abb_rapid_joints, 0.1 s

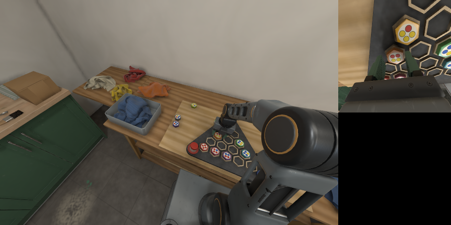R joints -7 14 123 0 44 10, 424 45 62, -1 -1 -100, -5 -100 1, 49. Torso joints 511. Base. Camera 12 194 635, 60 23 -76, 36 -93 0
MoveAbsJ [-7.2,14.1,122.5,-0.3,44.0,10.0], vmax, fine, tool0;
g_MoveTo 49.0;
Set_torso [511.4];
Set_base [0.0,0.0,0.0];

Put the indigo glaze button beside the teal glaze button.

MoveAbsJ [-11.9,11.3,120.1,-0.3,49.3,12.7], vmax, fine, tool0;
